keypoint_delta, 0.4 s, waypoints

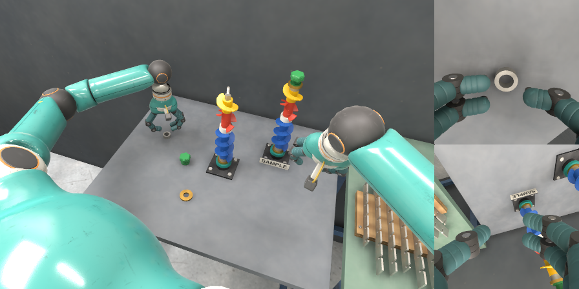R 223 483 415, 8 86 50, -88 -17 45, 33, tips 0 -25 145, 12 25 147, -12 24 146. L -161 725 764, -2 100 -1, -96 -2 -29, 30, tips 0 24 129, 12 -23 131, -12 -23 130. Base. Camera 763, 2 72 69, 100 -3 0

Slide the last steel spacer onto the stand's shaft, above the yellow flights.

R500500500504501498496500502t500500500i500500500m500500500 L497535502498500500506499502t500500500i500500500m500500500 B500500500
